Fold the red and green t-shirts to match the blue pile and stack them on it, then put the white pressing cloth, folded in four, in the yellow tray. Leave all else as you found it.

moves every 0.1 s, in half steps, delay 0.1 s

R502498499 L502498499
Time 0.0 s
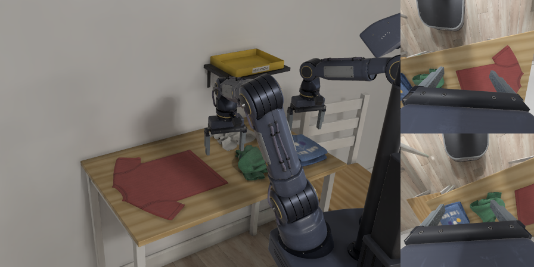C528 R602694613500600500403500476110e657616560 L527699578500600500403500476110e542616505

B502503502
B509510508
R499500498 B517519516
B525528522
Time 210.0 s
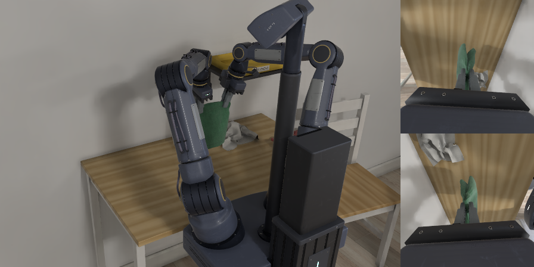C528 R529687649472596507546520413007e608620598 L505687635501597524448480583007e486620545

B494484500
B490473500
B486463500
B483455500
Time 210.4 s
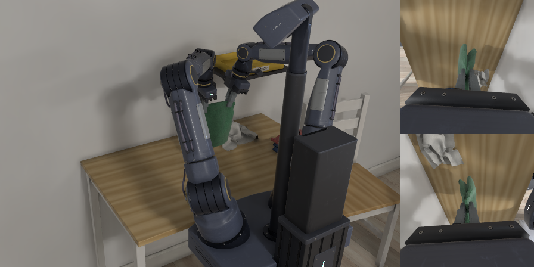C528 R535687650472596507546520413007e615620599 L511687636501597524448480583007e492620546

B481448500
B479442500
B478439500
B477439500
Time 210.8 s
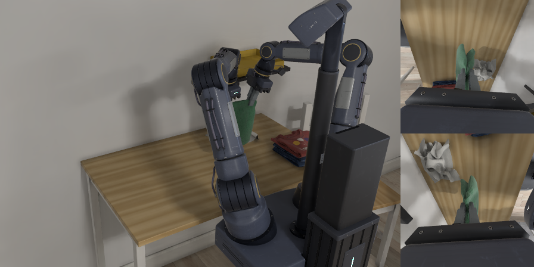C528 R559687654472596507546520413007e638620603 L535687640501597524448480583007e515620550

B477438500
B478442500
B481449499
B484457499
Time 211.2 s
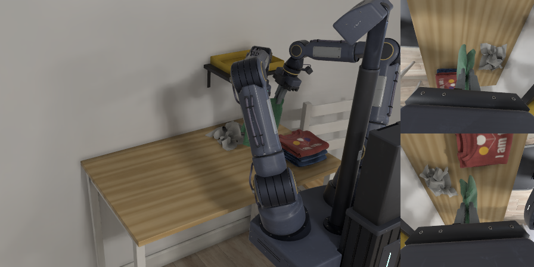C528 R587687659471596507546520413007e665620608 L563687645501597524448480583007e543620555

R495498496 B487464500
B491476500
B496487500
hold
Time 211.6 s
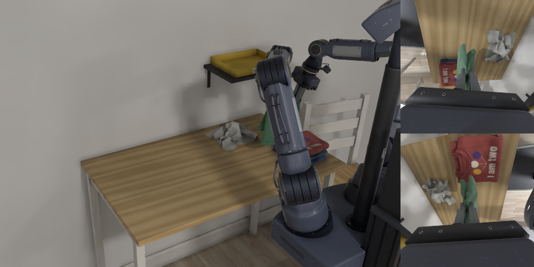C528 R603687662471596507546520413007e681620611 L579687648501597524448480583007e559620558

hold
hold
hold
hold
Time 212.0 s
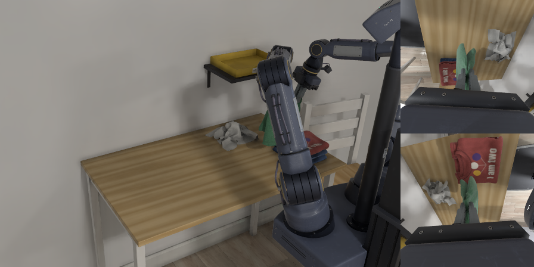C528 R603687662472596507546520413007e682620611 L579687648501597524448480583007e560620558

hold
hold
hold
hold
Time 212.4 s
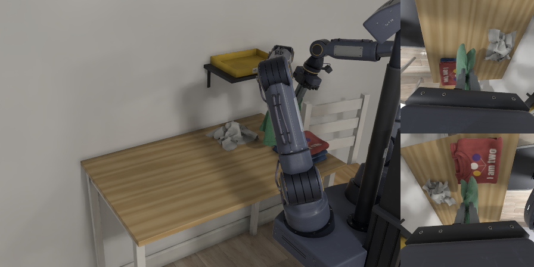C528 R604687662472596507546520413007e682620611 L580687648501597524448480583007e560620558

hold
hold
hold
hold
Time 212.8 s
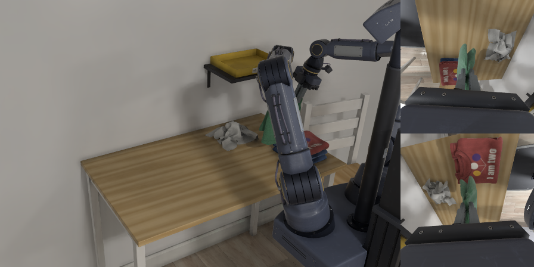C528 R604687662472596507546520413007e682620611 L580687648501597524448480583007e560620558

hold
hold
hold
hold
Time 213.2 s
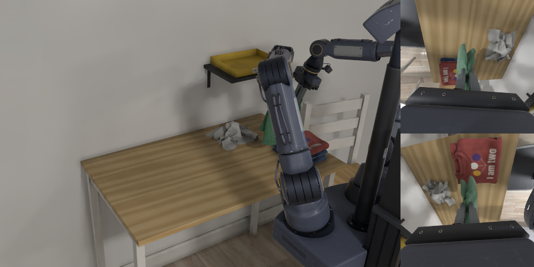C528 R604687662472596507546520413007e682620611 L580687648501597524448480583007e560620558

hold
hold
hold
hold
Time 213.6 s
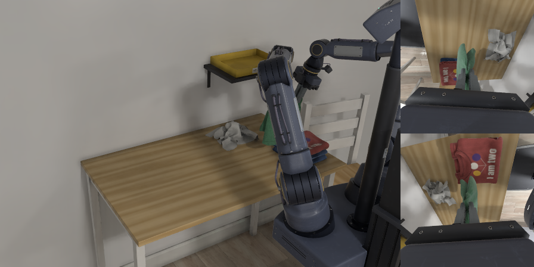C528 R604687662472596507546520413007e682620611 L580687648501597524448480583007e560620558

hold
hold
hold
R513498515503500501500 L513498515503500501500
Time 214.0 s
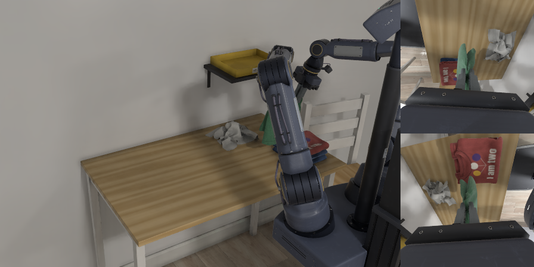C528 R604687662472596507546520413007e682620611 L580687648501597524448480583007e560620558

R527498532504502502500 L527498532504500502500
R533498540505502504500 L533500540505500504500
R527498539505500504500 L528498537505498504500
R523498537507500503500 L525498536507498503500
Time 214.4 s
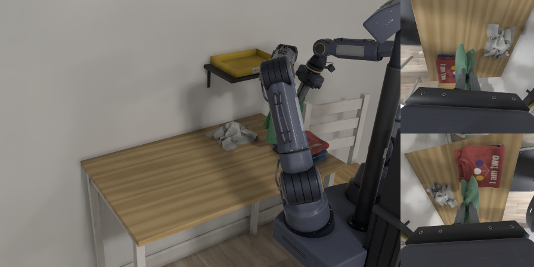C528 R608687668470595509545522413007e684620611 L584687654500596526449477583007e563622563

R521500537506502501500 L522498538507500503500
R519498535506502501500 L518498536507500503500
R518498536505502504500 L518498536506498501500
R514500534505502504500 L514498534506498501500
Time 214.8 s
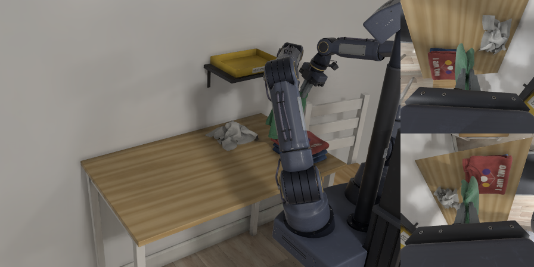C528 R613687676469594513544526414007e685621612 L589687662497595530448473581007e567625570

R511500534507502503500 L511498534507500503500
R507500534507500503500 L508498533507500503500
R506500537507502503500 L506500537507500503500
R503502539505502504500 L503504539505498504500
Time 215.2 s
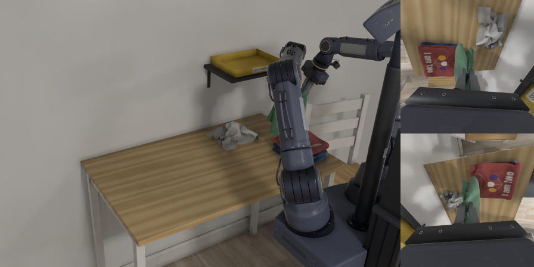C528 R615687683467593517543530415007e685622615 L591687669496594533448469580007e571628575

R502506538505502504500 L500506539505498504500
R499508530507502503500 L499508530507500503500
R498510518507502503500 L498510518507500503500
R501514504 L499514503
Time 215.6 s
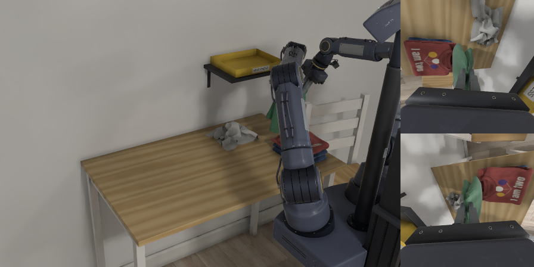C528 R616689692465592520541534415007e684624619 L592689678493593536448466578007e574632581

R505522494 L504522492
R507528485 L507528485503500501500
R509530482 L509532482
R510530476503500501500 L511530478503500501500
